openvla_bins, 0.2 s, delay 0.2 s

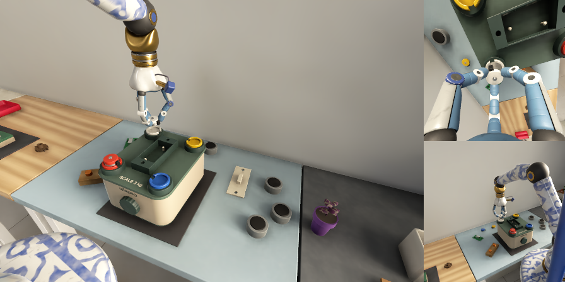R -168 -66 611, -4 82 57, -95 14 -28, 26, tips 0 -21 146, 19 11 146, -19 11 146. Base. Camera 495, 5 -82 -57

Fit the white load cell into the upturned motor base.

128 133 131 128 128 128 21 128 128 128 128 128 128 128 128 128 128 128 128
